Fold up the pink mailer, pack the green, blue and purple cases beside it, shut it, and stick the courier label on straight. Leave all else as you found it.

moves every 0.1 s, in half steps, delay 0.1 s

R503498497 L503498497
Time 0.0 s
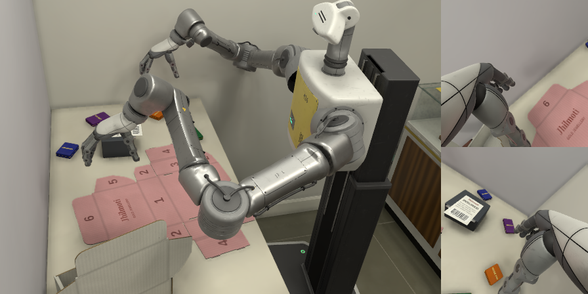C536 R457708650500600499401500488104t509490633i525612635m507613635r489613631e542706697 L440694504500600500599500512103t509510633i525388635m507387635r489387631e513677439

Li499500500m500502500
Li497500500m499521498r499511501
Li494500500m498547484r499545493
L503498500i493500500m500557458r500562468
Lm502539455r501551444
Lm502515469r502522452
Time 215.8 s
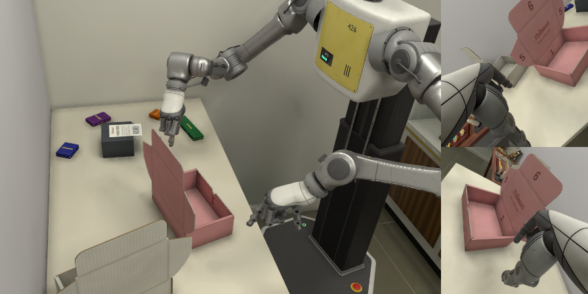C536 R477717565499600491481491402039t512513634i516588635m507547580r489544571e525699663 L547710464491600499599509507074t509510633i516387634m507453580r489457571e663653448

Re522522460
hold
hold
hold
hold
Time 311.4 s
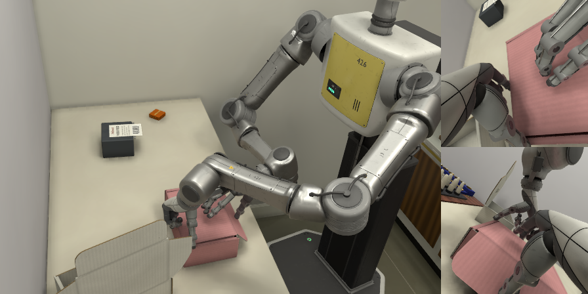C536 R518738499454585475425448459104t509490633i525611635m507613635r489613631e530718605 L489740481507598480560480422068t509509633i517395636m507453580r489456571e582674445

R499498501500500500500
R510496504506498490500t501506501 Li502502500
R522492506510498480500t501505501
R526488507513500474500t500502500e503498484 Li502501500
R526486507515500474500
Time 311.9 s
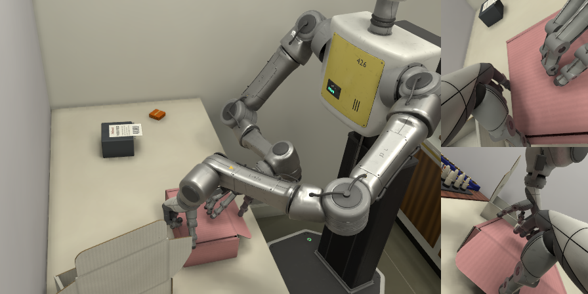C536 R521737500462590479421457456101t509494634i525611635m507613635r489613631e531718604 L489740481507598480560480422068t509509633i517396636m507453580r489456571e582674445

R527486505513500479500
R526490507509500484500t499496500 Li501502501
R516494506
Rt500497500 Li500503501
hold
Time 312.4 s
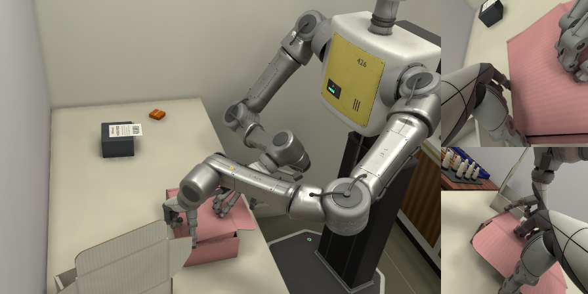C536 R528735502479597488415476452104t509491633i525611635m507613635r489613631e533719600 L489740481507598480560480422068t509509633i518395636m507453580r489456571e582674445

hold
Ri500502499 Li500502500
hold
Li500501500
Ri500504499
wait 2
Ri500501500
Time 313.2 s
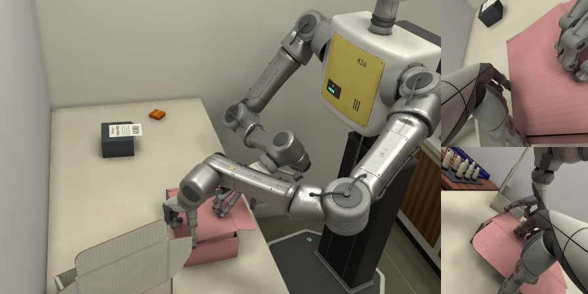C536 R528735502478597488416475452104t509490633i525612635m507613635r489613631e533719600 L489740481507598480559480422068t509509633i517397636m507453580r489456571e582674445

hold
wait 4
Li500502501
hold
Li501502500
hold
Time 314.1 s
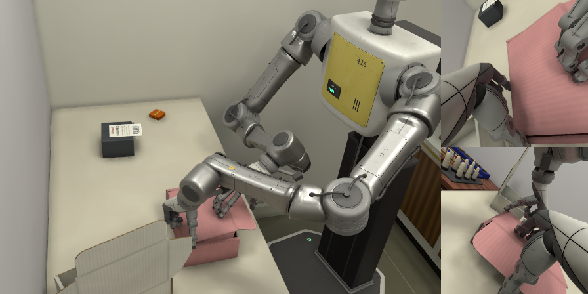C536 R528735502479597488416475452104t509490633i525613635m507613635r489613631e533719600 L489740481507598480559480422068t509509633i516396637m507453580r489456571e582674445

Li501500500
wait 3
Li501500500
hold
Li500499500
hold
hold
Li501500500
Li501499499
hold
R501504501495500509500 Li501498499
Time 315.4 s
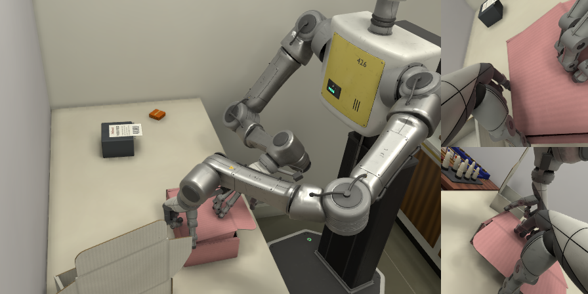C536 R528735502479597488416475452104t509490633i525613635m507613635r489613631e533719600 L489740481507598480559480422068t509509633i517395636m507453580r489456571e582674445

R499510501491500516500 Li500499500
R492506501491500516500i500499500 Li500500501
R486500498494500513500 Li500502501
R486494498491500516500e486492507 Li500504501
R487488499487500521500e486492509
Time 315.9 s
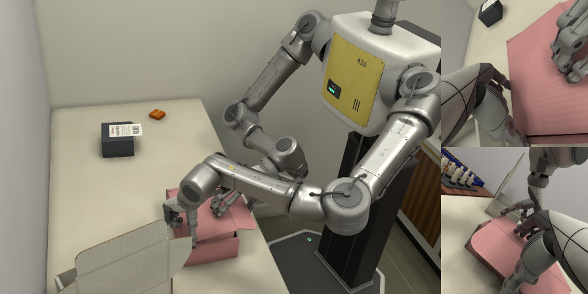C536 R525736501466592482419462455104t509489633i525612635m507613635r489613631e533719602 L489740481507598480559480422069t509509633i517394636m507453580r489456571e582674445

R483486498490500518500e486492507 Li500502500
R477488496494500510500e485490502 Li501501500
R471486493499500501500t501505502
R467484492502500494500t501507502
R465484491505500488500t501510503 Li502502501
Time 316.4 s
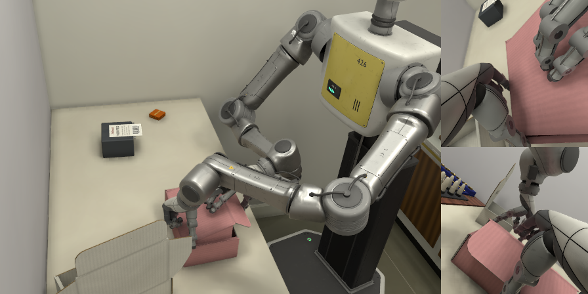C536 R520733499458588477423452457104t508483631i525612635m507613635r489613631e529717603 L489740481507598480560480422068t509509633i515395636m507453580r489456571e582674445

R468486491508500485500t501511504
R481490494t501511504 Li503503501
Rt501510503
R499496501500500500500
R499498501
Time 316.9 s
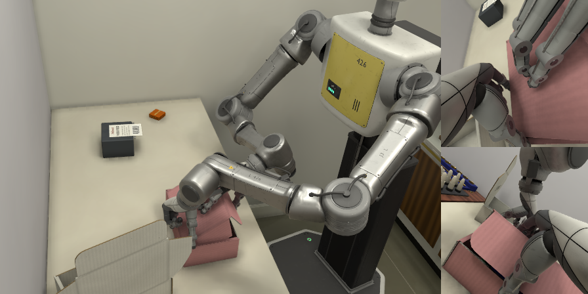C536 R515731498465592481420460455104t509492634i525612635m507613635r489613631e527714601 L489740481507598480560480422068t509509633i516396636m507453580r489456571e582674445

Li502503501
hold
Rt500503501
hold
Rt500503501
Rt500503501
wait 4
Rt500503500
hold
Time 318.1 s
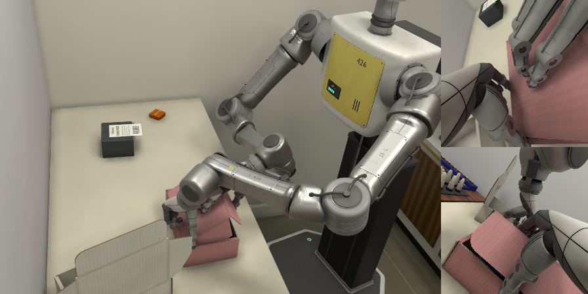C536 R515731498465592481420460455104t509491633i525612635m507613635r489613631e527714601 L489740481507598480560480422068t509509633i516396636m507453580r489456571e582674445

Rt500502500
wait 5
Rt500503501
hold
Rt501504501
hold
hold
Rt500503500
hold
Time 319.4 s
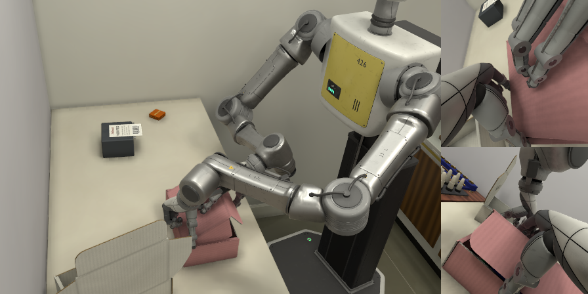C536 R515731498465592481420460455104t509492633i525612635m507613635r489613631e527714601 L489740481507598480560480422068t509509633i517396636m507453580r489456571e582674445

hold
hold
R487500497505500491500
R473502492510500482500e485482487
R471504490510500480500e482480484
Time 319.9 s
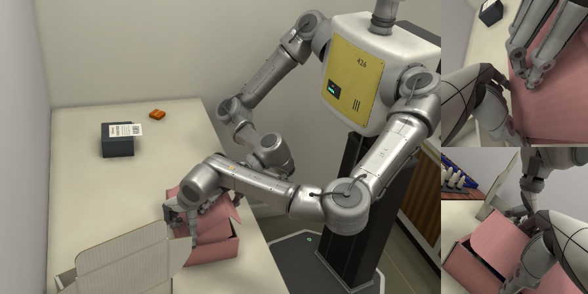C536 R513731497469594483418465455103t509493633i525613634m507613635r489613631e526714600 L489740481507598480560480422068t509509633i517396636m507453580r489456571e582674445

R475506492510500480500
R484506494509500484500
R491506498506500487500 Li502503501
R497506500506500490500i500496502
R499506501506500490500i500494502m500498501
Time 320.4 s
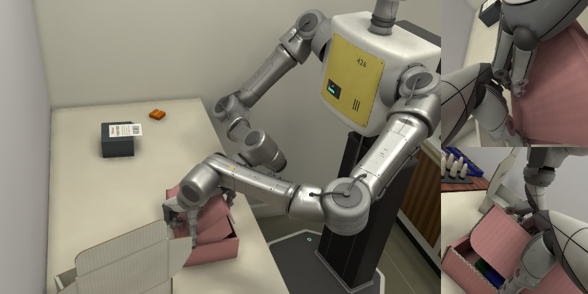C536 R509732496483598490414480453104t509493633i525616633m507615634r489613631e524711597 L489740481507598480560480422068t509509633i517395636m507453580r489456571e582674445

R500508500506500490500i500492502m500497501
R500510500505500491500i500491503m500496502
R500512500506500490500i500490503m500495502
R500512500508500488500i500487504m500494502 Li501503501
R500514500509500487500i500485504m500493502
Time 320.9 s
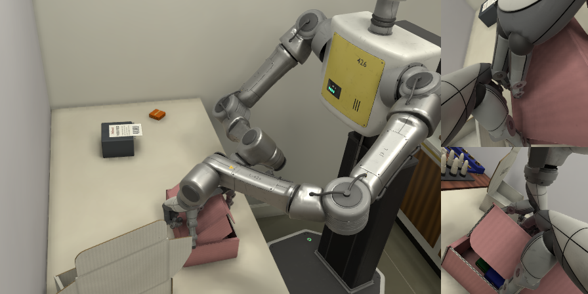C536 R509732496487599492413484453104t509492633i525617633m506616634r489613631e524710596 L489740481507598480560480422069t509509633i517395636m507453580r489456571e582674445

R501516501509498487500i500483505m500492502 Li501502500
R501518501509498487500i500482505
R499516501508500485500 Li501501500
R500512503m500497501
hold
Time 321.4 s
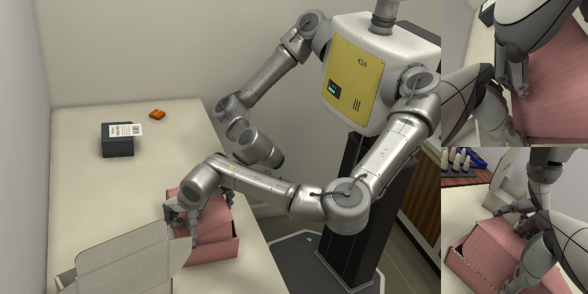C536 R509733495492600495413491452103t509492633i525610635m506611636r489613631e524710595 L489740481507598480560480422068t509509633i517396636m507453580r489456571e582674445

Rm500498501 Li501502501
hold
Rm500498500
Ri499488503m500499500
Li501502500
hold
Li501501500
Rm501500500
hold
Rm500501500 Li501501501
Li501502501
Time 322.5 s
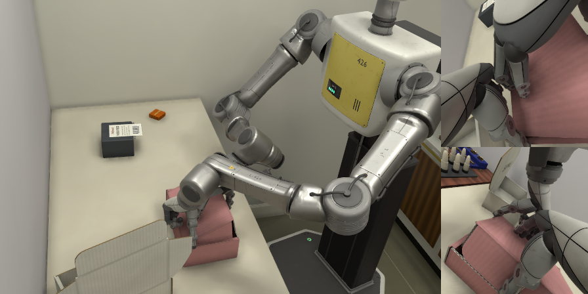C536 R509732495492600495413491452103t509492633i525610636m507611636r489613631e524710595 L489740481507598480559480422068t509509633i517396636m507453580r489456571e582674445

hold
Rm500501499
Li501502500
Li501501500
Ri500488502
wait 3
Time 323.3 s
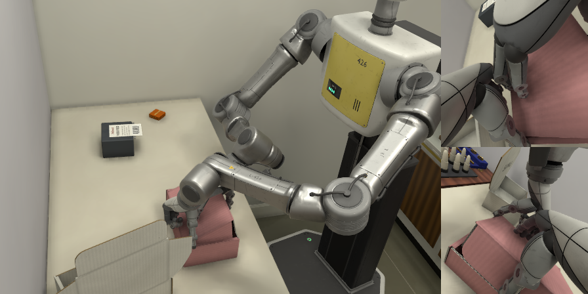C536 R509733495493600495413491452104t509492633i525611635m506613635r489613631e524710595 L489740481507598480559480422068t509509633i517396636m507453580r489456571e582674445

Rm500500501
Li500501500
Li500502500
hold
hold
Li501502501
hold
Rm500499499 Li501503501
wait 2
Ri499487503
R502512504t501505502i500494502m500495501r500496500 Li502502501
R502510504504498498500t501504501i500497501m500493501r500494500
R503508505501500501500i500497501m500499501r500494500
R502506507500500503500t501512502i500493502m500498501r500495500
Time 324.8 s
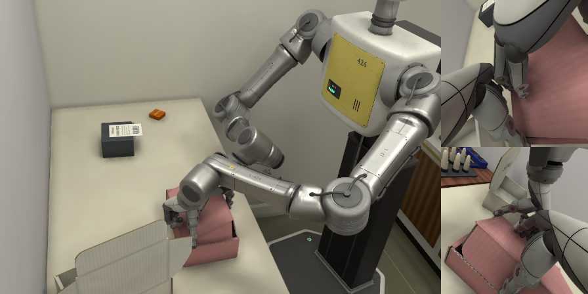C536 R509733495492600495413491452103t509492633i525611635m506611635r489609631e524710595 L489740481507598480559480422068t509509633i517396636m507453580r489456571e582674445

R502502507500500503500t501511502m500498500 Li501502500
R500500506499500504500t500510502m500497500
R500498506499498504500t500509502 Li501501500
R500496506499498504500t500506501
R502496504497500503500t499506501i499495501
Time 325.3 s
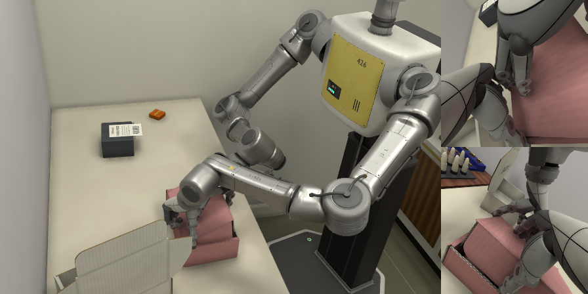C536 R509732496488599493413486452096t510497634i525609636m506609635r489604631e524710596 L489740481507598480559480422068t509509633i517397636m507453580r489456571e582674445

R500498503t499505500
R499500501t499506500
R499502501t499506501 Li500502501
R499504501501500499500t499507501m500499500r500499500
R499504501503500497500t499507501
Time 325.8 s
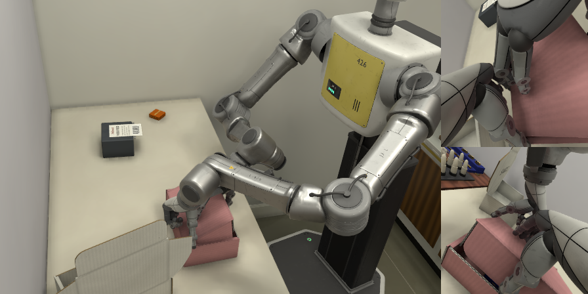C536 R509732496486599492413484453094t510497634i525606636m506608635r489604631e524711597 L489740481507598480560480422068t509509633i517396636m507453580r489456571e582674445

R499504501t499507500i500497500m500499500
R499506501503500497500t499506500 Li501502500
R499508501t499506500
R500508503503500497500t498506501i500496501e494494500 Li501500500
R500508503504500496500t498506501
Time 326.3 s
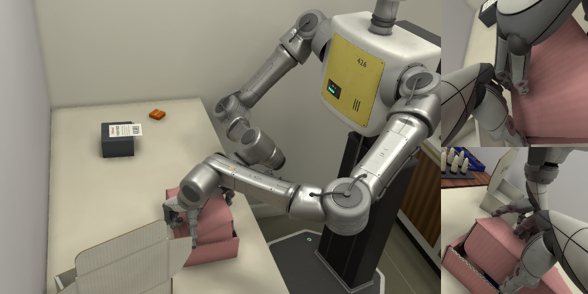C536 R509732496488599493413486453093t510498634i525607636m506607635r489604631e524710596 L489740481507598480559480422068t509509633i516396636m507453580r489456571e582674445

R499510501t498506501m500499500
R499510501502498494500t498505500 Li502501500
Rt498506500
Rt498506500
Rt498506501
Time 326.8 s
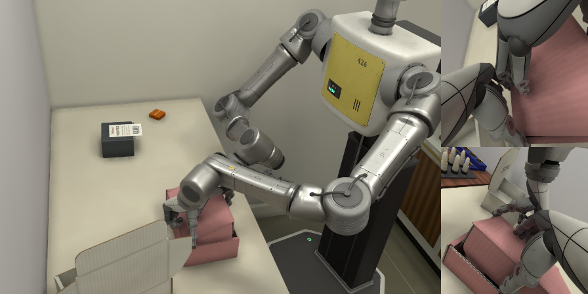C536 R509733496489599493413487452092t510498634i525607636m506607635r489604631e523710597 L489740481507598480559480422068t509509633i517395636m507453580r489456571e582674445

Rt497506501i500497501 Li501501501
Rt497506501 Li501502501
Rt497506500i500496501
Rt497506500
Rt497506500
Rt497506500
Rt497506500
Rt496506500
Rt496506500i501497500
Rt496506500 Li501501500
Rt496506501
Rt496506501
Rt496506500
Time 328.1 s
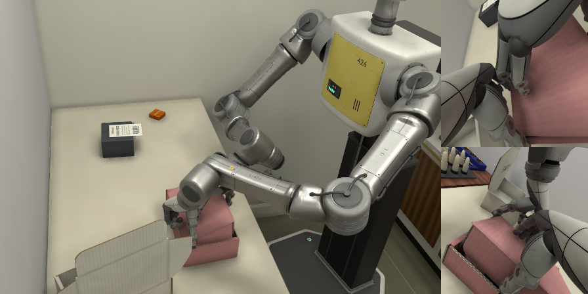C536 R509733496489599493413487452093t510498634i525606635m506607635r489604631e523710597 L489740481507598480560480422068t509509633i517396636m507453580r489456571e582674445

Rt500509501i499495501m500498500r500498500 Li501501501
Rt500510501 Li501502501
Rt500512501i500494501m500497500
Rt500511501i500494501
Rt500508500r500499500 Li501502500
Rt500505500i500496501m500498500 Li501501500
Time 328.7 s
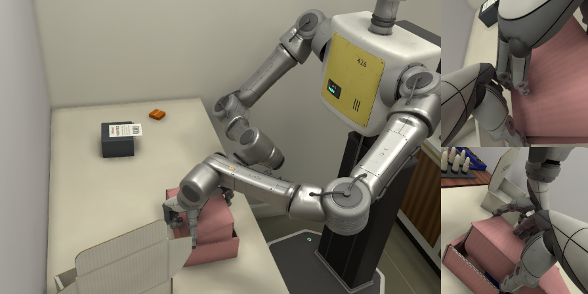C536 R509733496489599493413487452089t510501634i525606635m507607635r489602631e523710597 L489740481507598480560480422068t509509633i517396636m507453580r489456571e582674445

Rt500503500i500497501m500499500
Rt500502500
Rt500501500i500498500
hold
Rt500502500
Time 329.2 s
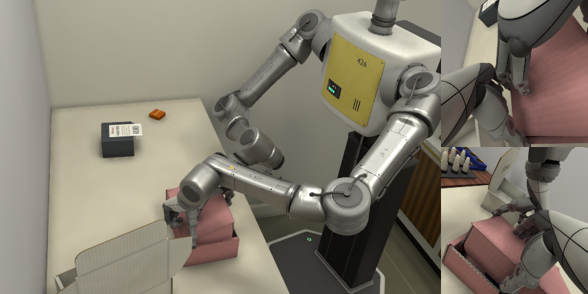C536 R509733496489599493413487452091t510500634i525606635m507607635r489601631e523710597 L489740481507598480560480422068t509509633i517396636m507453580r489456571e582674445

Ri500498501m500500501 Li501501500
Rt500502501
Li501502501
R499506501503500497500
Li501503501
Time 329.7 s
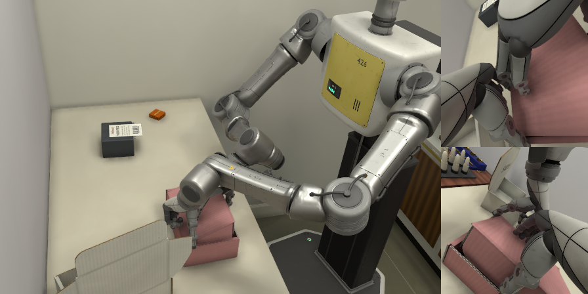C536 R509733496489599493413488452094t510496634i525606635m506607635r489601631e523710596 L489740481507598480560480422068t509509633i517396636m507453580r489456571e582674445

R502506504t500501501i500501501m500501500r500504501
R504504504504500496500t499496500i500504500m500504500r500508501 Li501503500
R504504504t499495499i500505499m500505499r500511500 Li501502500
R504504504504500496500t499496499i500504499m500504500
R506502505
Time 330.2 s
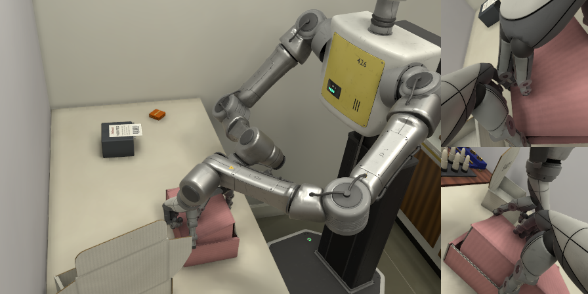C536 R509733496490599495413489452103t509492634i525611635m507611635r489610632e524710596 L489740481507598480560480422067t509509633i517397636m507453580r489456571e582674445

R507500504503498497500t500499500
R507502504501498496500
R506502502501500496500i500498501m500498500 Li501502501
Ri500497501
R507498504m500496500
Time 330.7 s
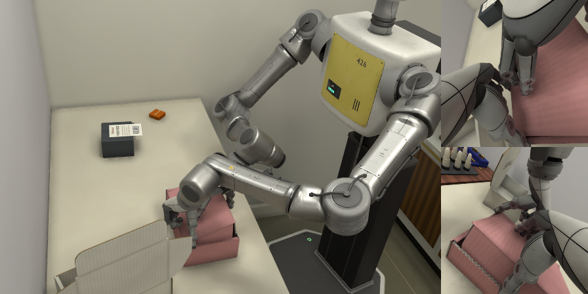C536 R510733497493600496413491452104t509490633i525615634m507615635r489613631e524710596 L489740481507598480559480422068t509509633i517397636m507453580r489456571e582674445

R521484513i500496501m500496501
R534472522
R546468527i500498501
R556470531500502500500m500501500e508508499 Li500501500
R563474534i500504499
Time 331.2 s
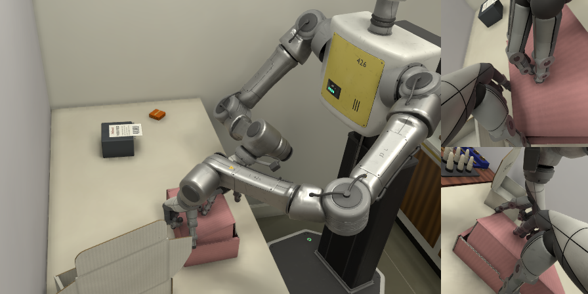C536 R517729501493600496413492452103t509490633i524608636m506611636r489613631e525712597 L489740482507598480559480422067t509509633i517397637m507453580r489456571e582674445

R560486535501504501500i500503499
R544508526503504500500
R529530515503504497500 Li501500500
R517542507 Li501500500
R510542504 Li500501500
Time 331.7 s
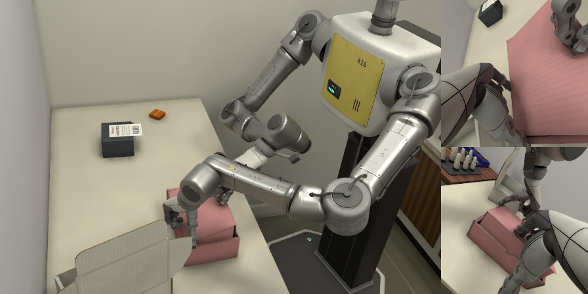C536 R529727508492600496411491454104t509490633i525613635m506613635r489613631e530716598 L490740481507598480559480422067t509509633i517398636m507453580r489456571e582674445

R506534502e502504515 Li500501500
R504530504
R502524504
R500518503m500498500
Rm500497500
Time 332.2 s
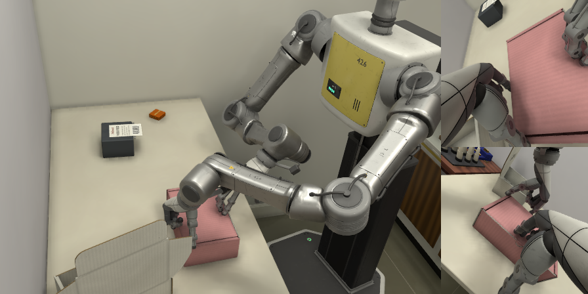C536 R531737509493600497411492455104t509490633i525611635m507614635r489613631e532718602 L489740481507598480559480422067t509509633i517398636m507453580r489456571e582674445

hold
Li500501501
Rm500497501
R501504501m500496502
hold
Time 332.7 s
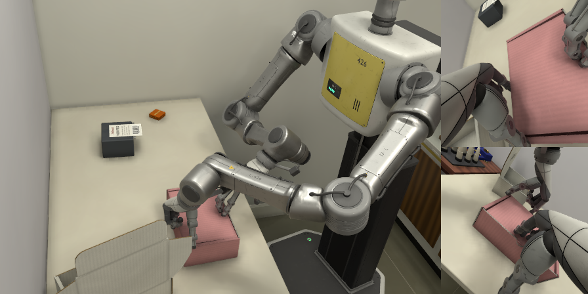C536 R531738509492600496411492455104t509490633i525611635m507614634r489613631e533719602 L489740481507598480559480422068t509509633i516397637m507453580r489456571e582674445

Li500501500
R503490508500500500500 L497490500i501500500
R504468520499500501500m500496501 L491474498i501499499
R497452540499498501500m500499500 L494458492504502501500i500495499
R487454563499496501500m500502499e473488546 L502448483510504504500t500502500i500492498
R477460581499496501500e469486568 L513444474517506507500t499503500i499493498
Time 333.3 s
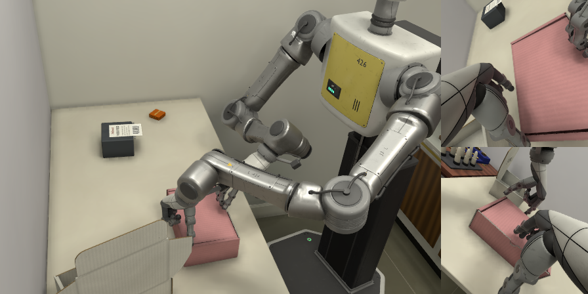C536 R530732513491599495411490455104t509490633i525611635m507610636r489613631e531718604 L488735480506598482559481421066t509507633i517395636m507453580r489456571e581672444

R471464587500496500500e474486578 L521444465523508510500
R479474566m500501500e483486562 L526444459526508510500t500501500
R492486530e492492527 L524442457526508510500i500499500
L518458468520506507500
L510482485
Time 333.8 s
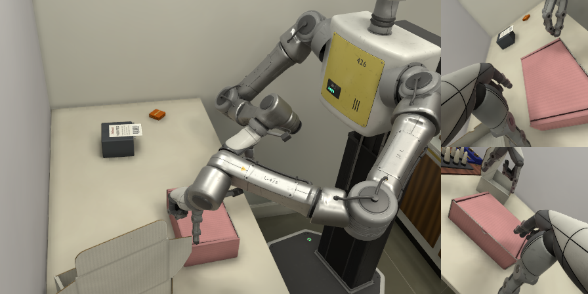C536 R525725530491599494413489452104t509490633i525611635m507613635r489613631e526715620 L492722473498600499555500416073t509510633i516388634m507453580r489456571e592668435

hold
hold
hold
hold
L503496500
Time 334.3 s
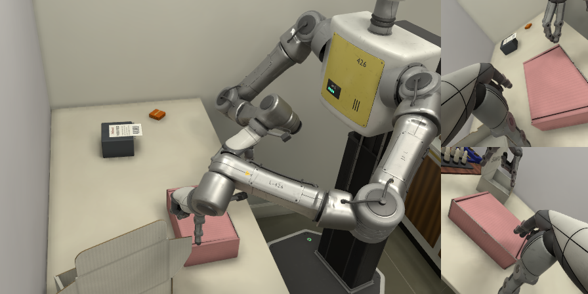C536 R525725530491599495413489452104t509490633i525611635m507613635r489613631e526716620 L494718470496600506553507415073t509510633i516388634m507453580r489456571e593668434

R501492501e497490500 L501490501e492490503
R501478501e497478500 L501478501e492476503
R500464503e500466500 L501464501e493466505
R501454501e499458499 L503452503e493460505
R503446503e497454495 L503444503e492454503
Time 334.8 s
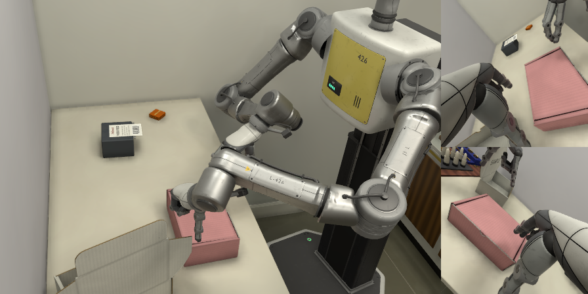C536 R525722530491599495413489452104t509490633i525611635m507613635r489613631e526711620 L493715470496600506553507415073t509510633i516388634m507453580r489456571e593663434

R503450503e497456497 L501450501e492456503
R501458501e499458499 L500458503e493460505
R499460501e499458501 L502462504e493462505
R500458503e499458501 L501458501e493460505
R503460503e499458501 L501458501e493462505
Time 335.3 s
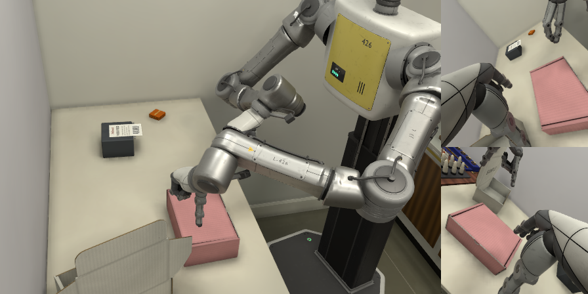C536 R525709530491599495413489452104t509490633i525611635m507613635r489613631e525700619 L493702470496600506553507415073t509510633i516388634m507453580r489456571e593651434

R503458503e499458499 L503456503e493460505
R501458501e500458500 L503458503e493462505
R501456501e500458500 L501456501e493458505
R501458501e499456501 L501458501e493458505
R500462503e499458504 L503460503e493462505
